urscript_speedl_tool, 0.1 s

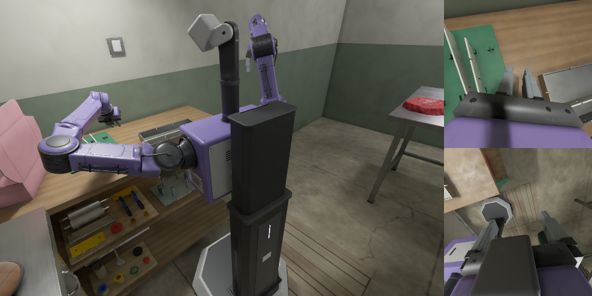R 180 217 1237, 0 100 0, 82 0 57, 94. L -547 410 979, -17 74 65, 97 -1 26, 23. Base. Camera 537, -2 50 86, 100 4 0

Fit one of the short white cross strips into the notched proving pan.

speedl(in_tool([0.000, 0.000, 0.000, 0.00, 0.00, 0.00]), a=5) # right
rq_move(0) # right
speedl(in_tool([0.013, -0.161, 0.033, 0.49, 0.04, -0.53]), a=5) # left
rq_move(194) # left
set_base([0.000, 0.000, 0.00])
